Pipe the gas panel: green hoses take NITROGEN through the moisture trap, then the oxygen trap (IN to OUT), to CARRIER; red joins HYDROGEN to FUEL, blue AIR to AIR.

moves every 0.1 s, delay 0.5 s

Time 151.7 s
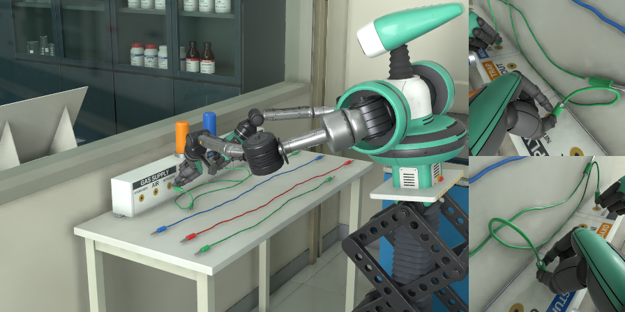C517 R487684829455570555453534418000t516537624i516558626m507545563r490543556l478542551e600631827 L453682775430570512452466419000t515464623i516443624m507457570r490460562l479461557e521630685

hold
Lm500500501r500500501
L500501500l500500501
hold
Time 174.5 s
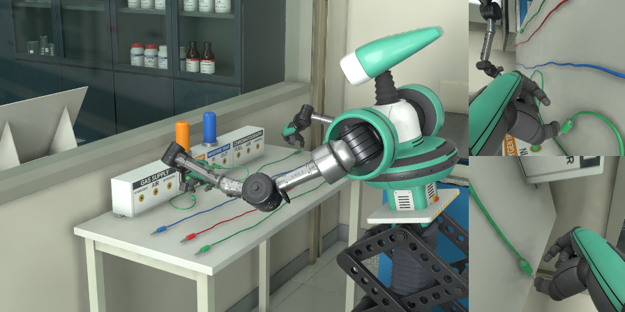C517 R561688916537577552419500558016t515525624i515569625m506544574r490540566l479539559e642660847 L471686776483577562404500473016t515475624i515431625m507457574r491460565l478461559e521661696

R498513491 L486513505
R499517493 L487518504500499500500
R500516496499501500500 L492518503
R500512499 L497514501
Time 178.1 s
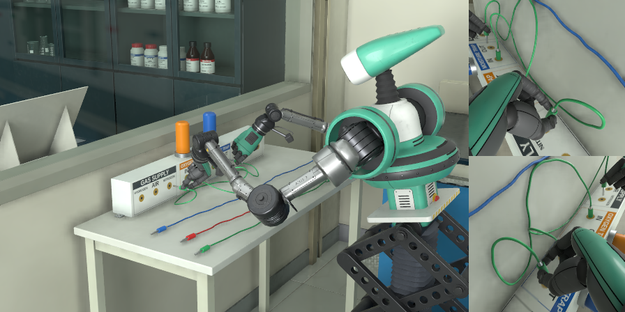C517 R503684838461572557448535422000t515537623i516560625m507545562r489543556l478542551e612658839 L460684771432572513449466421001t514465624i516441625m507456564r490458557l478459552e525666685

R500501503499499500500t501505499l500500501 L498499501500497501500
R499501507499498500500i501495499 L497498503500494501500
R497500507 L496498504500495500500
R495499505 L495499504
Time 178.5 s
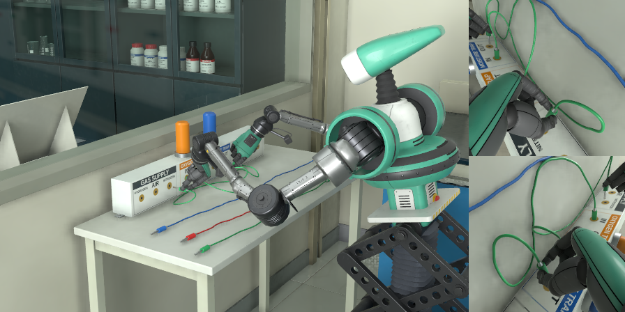C517 R503684838461572557450535421001t515536623i516560624m507545562r489543556l478542551e612658838 L460684771432572512450466420001t515464624i516441625m507456564r490458557l478459552e525666685

R493500504 L494500504
R493499504 L494499504
R496499503 L496500503
hold
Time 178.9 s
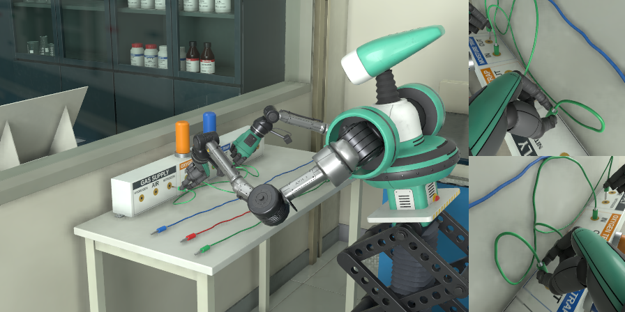C517 R502685840460573555451534420001t516536624i516561625m507544563r490543557l478542552e612658839 L459684772431572509454466418001t515464624i516441625m507456564r490458557l478459552e525666686

Rt499504499i500496499
Rt499496502i499503502m499499511r500497509l501497508
Rt499499502i500501502 L500499499
Ri500499501
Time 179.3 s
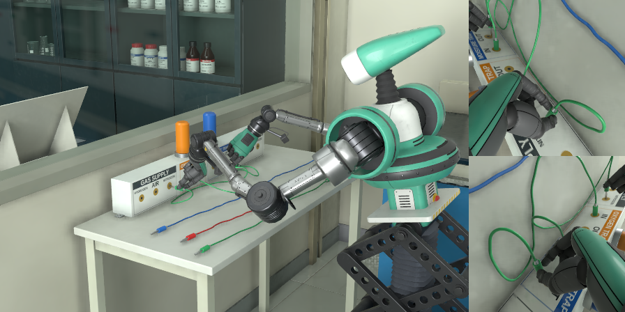C517 R500685841460573555451534420000t516539623i516557624m507544563r490543557l478542552e610657838 L457684773431572508455466418001t515464624i516441625m507456564r490458557l478459552e524665688

Rt500504500i501495500m500501503
Rt500501500i500497500
R501499499499498500500t500491500i499507500 L500499501t501492497i501508498
R503498499498496501500t500485500i499513500 L499499501t501491497m500500499r500499499l500500499
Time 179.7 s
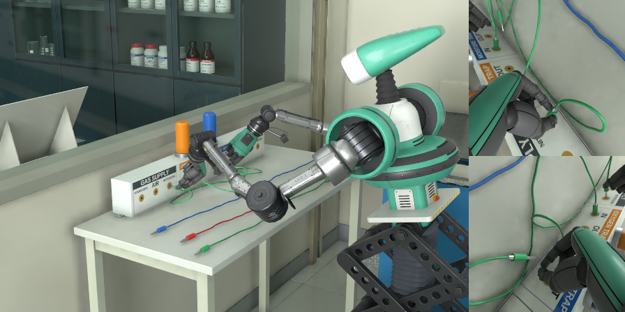C517 R500685842460573555451534420000t515539624i516558626m506543572r490540564l478539558e609657838 L457684773431572508455466418001t515464624i516441625m507456564r490458557l478459552e524665689

R506497499496492501500t500486500i499513500 L497499502
R508497498494489502500i499508500 L495499504
R509498499492486502500 L493499505i501509497
R508500501491485502500 L493499505
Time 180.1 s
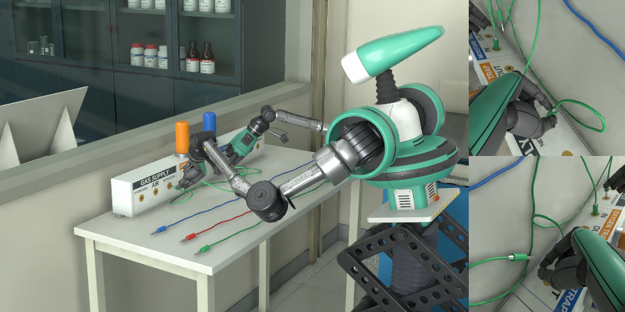C517 R500685842459573555451534420000t515541624i516555626m506544574r490540566l478539560e609657838 L457684773431572508455466418001t515464624i516441625m507456564r490458557l478459552e524665689

R506503503491484502500 L494499504t500490497i501510497
R505505505491484503500 Lt500488496i502511496
R504506506491484503500 Lt501488496
R504506507492484502500 Lt501496499i501505499m499500501l501500501
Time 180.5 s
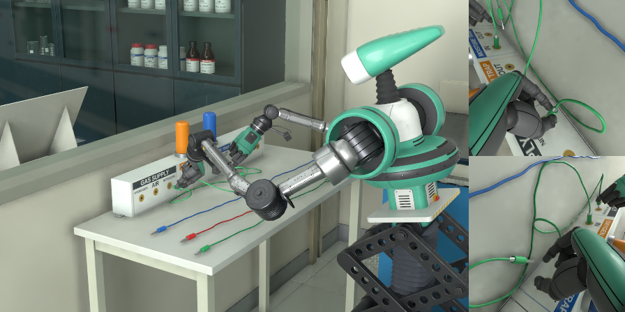C517 R502684840452575545461527412015t515526624i515567626m506544575r490540566l478539560e612658839 L455684774431572508454466418000t515464624i516442625m507456563r490457556l478459551e524665690

R503505506492484502500 L499502499t502495498i501505498m499500502r500501501
R503505506493486502500 Lt501494498i501507498r500501502l501501502
R502505504494489502500 Lt501492497i501508497
R501503503496492501500 Lt501491497i501509497
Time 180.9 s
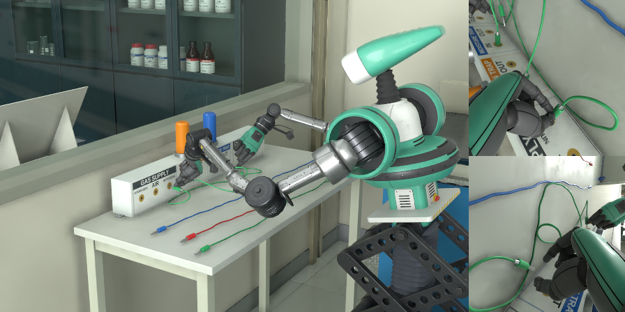C517 R505686842440578519485512402015t515525624i515568626m506544575r490540566l478539560e613658839 L454683776431572509454466418000t515458622i517447623m507456563r490457556l478459551e523663692

R501502501 Lt502490497i502510496
Lt502489496i502511495r500500499l500499499
R500500500500500500500 Lt500505502i499495502m500500502r500501501l500500501
Lt500501502i499499502m500501509r500502508l500502507
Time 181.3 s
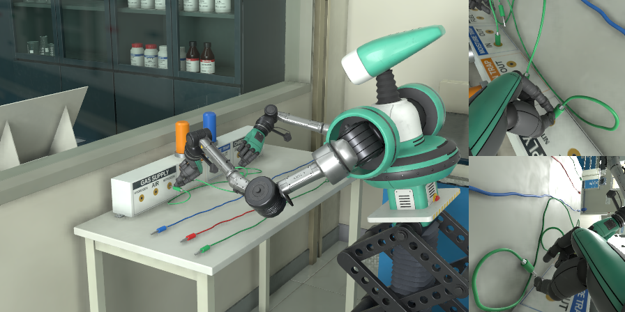C517 R506688843436577499504502400015t515525624i515568626m506544575r490540566l478539560e608656837 L454683776431572509454466418000t515458622i517447624m506456565r490458558l479459553e523663692

Lt500504502i499497502m500501509
Lt501509501i499493500
L498503498t501511500i499492499
L498504498t501510500
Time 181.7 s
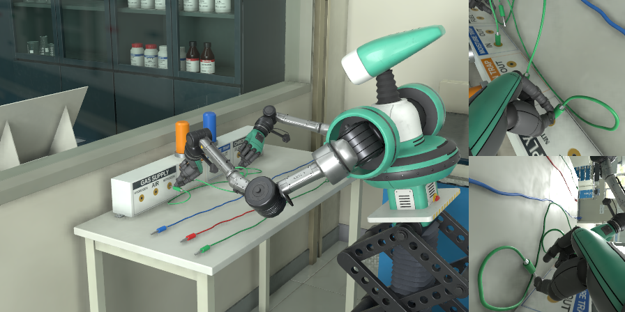C517 R506688843436577495508500400015t515525624i515568626m506544575r490540566l478539560e606655837 L454683776431572509454466418000t515458622i517447624m506456565r490458558l479459553e523663692

L499503498t501504500i500498500
L500503498t500499500i500501500
L500503498t500497500
Li500501500
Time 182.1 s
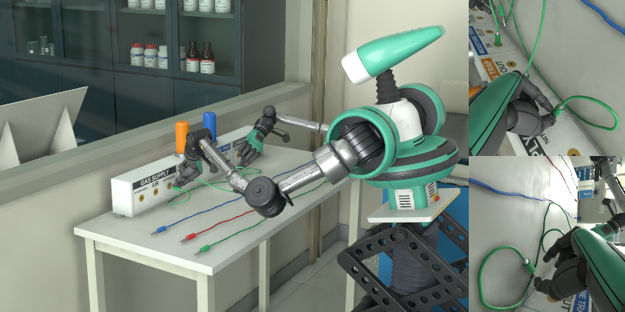C517 R506688843436577495508500400015t515525624i515568626m506544575r490540566l478539560e606655837 L453683775431572508455466418003t515466624i516440625m506457574r490460566l479461560e523663692

hold
hold
hold
hold
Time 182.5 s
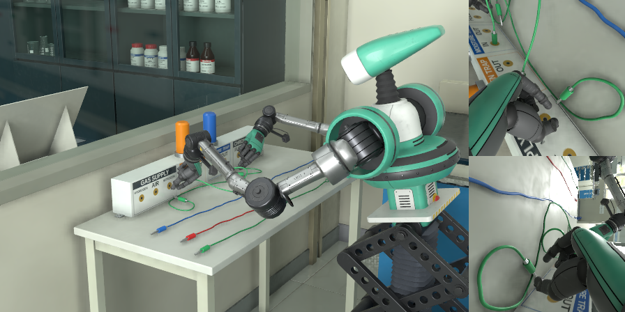C517 R506688843436577495508500400015t515525624i515568626m506544575r490540566l478539560e606655837 L453685775431572508455466418007t515469624i516438625m506457574r490460566l479461560e523664692

L501499499501502499500t500502500i500498500
L503498497502505498500t500507500i500493500
L505498495503508497500t500507500i499493500
L506498494504510495500
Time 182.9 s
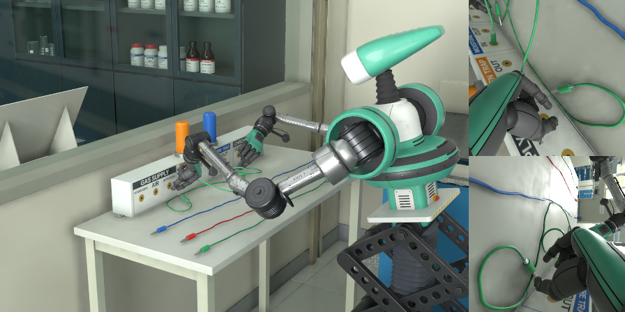C517 R506688843436577495508500400015t515525624i515568626m506544575r490540566l478539560e606655837 L453685775431572508455466418005t515467624i516439625m506457574r490460566l479461560e523664692

L507500495505512494500
L506502496506514493500
L506504498506515493500
L505504500506515493500
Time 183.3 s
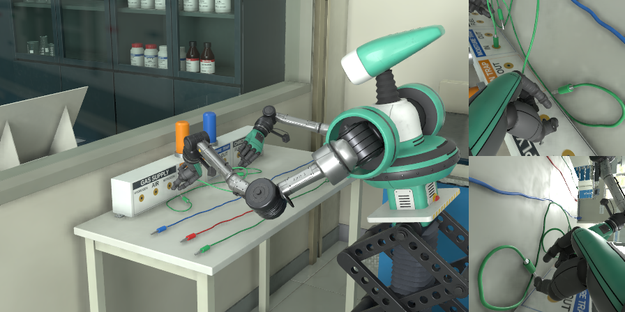C517 R506688843436577495508500400015t515525624i515568626m506544575r490540566l478539560e606655837 L454685774433573513450469419010t515471624i516435625m506457574r490460566l479461560e523664691

L505505501506515493500
L505505502506514493500
L505504502506513494500
L504504501505512495500
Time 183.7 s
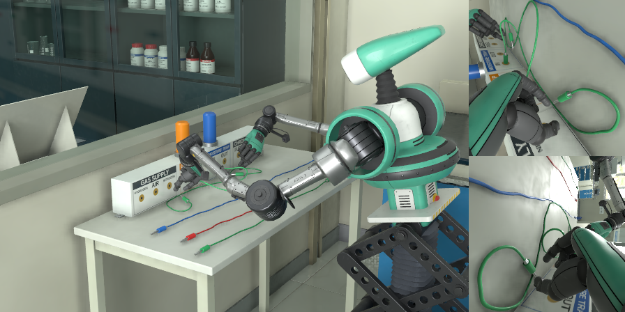C517 R506688843436577495508500400015t515525624i515568626m506544575r490540566l478539560e606655837 L457685773445577533432481429015t515474624i515432625m506457574r490460566l479461560e523664689

L504503501504509496500
L502501501503505497500
L501501500
L500500500500501500500
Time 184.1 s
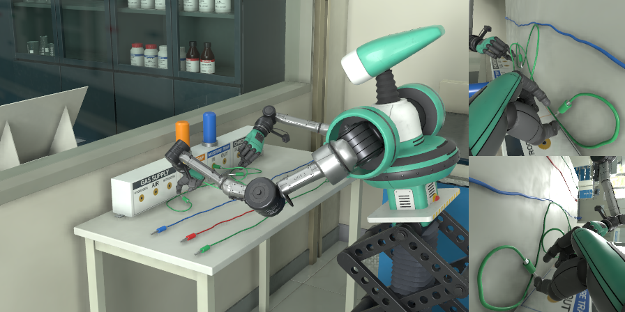C517 R506688843436577495508500400015t515525624i515568626m506544575r490540566l478539560e606655837 L460687774461577550417494444015t515474624i515432625m506457574r490460566l479461560e522663693

hold
hold
R500507499 L499505497500499500500
R500514499500499500500 L498511495
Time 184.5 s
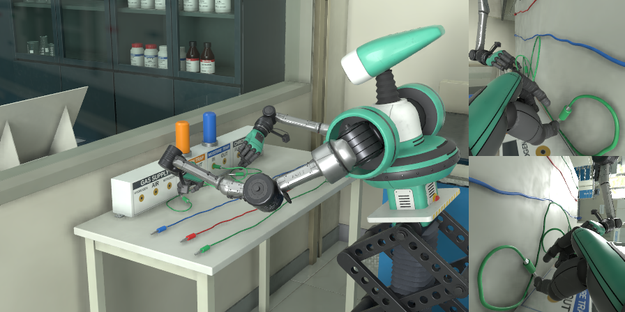C517 R506688843436577495508500400015t515525624i515568626m506544575r490540566l478539560e606655837 L461688775469576557413500451015t515474624i515432625m506457574r490460566l479461560e522661695

R501518499 L498515495
R501515499500499500500 L500514498
R501510499 L501509500
L501503500
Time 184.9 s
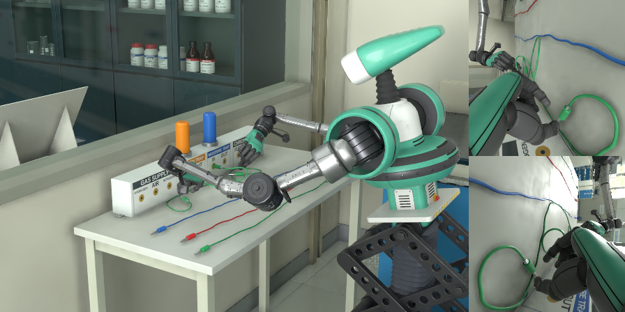C517 R506688843436577495508500400015t515525624i515568626m506544575r490540566l478539560e606655837 L461688775469576556412500452015t515474624i515432625m506457574r490460566l479461560e522661696

R500501500
Ri500501500
hold
Rt500504500i500497500 Lt501497500i500502500
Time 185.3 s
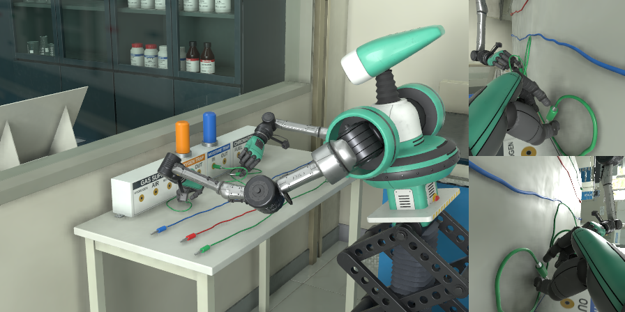C517 R506695843436577494510500400015t515525624i515568626m506544575r490540566l478539560e606657835 L460694774468576556413500451015t515474624i515432625m506457574r490460566l479461560e523663695

Rt500506500i500495500 Lt500495500i500504500
hold
Rt501505500i501494500 Lt500495500i500504500
Rt501505500i501493500 Lt501496500i501505500
Ri501493500 Lt501496500
Rt500505500i501492499 Lt501496500i501505500
